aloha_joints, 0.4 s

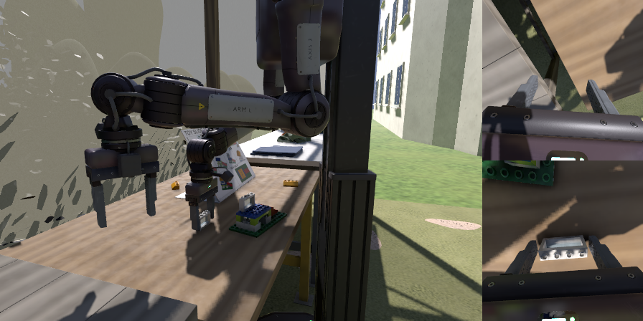R joints -1 9 -48 83 -17 -75 -95, 297 6 761, 0 -1 -100, 35 94 0, 79. L joints -9 -7 26 110 -17 -99 -60, 373 341 910, 0 0 -100, -77 -64 -1, 75. Torso joints 880. Base. Camera 147 837 1106, 4 -98 -19, -100 -4 -1
[-0.149, -0.123, 0.453, 1.920, -0.294, -1.731, -1.050, 0.68, -0.024, 0.150, -0.832, 1.445, -0.297, -1.306, -1.659, 0.72, 0.880, 0.000, 0.000, 0.000]

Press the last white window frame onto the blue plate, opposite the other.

[-0.150, -0.123, 0.454, 1.920, -0.294, -1.731, -1.050, 0.68, -0.019, 0.149, -0.835, 1.430, -0.296, -1.295, -1.659, 0.35, 0.880, 0.000, 0.000, 0.000]
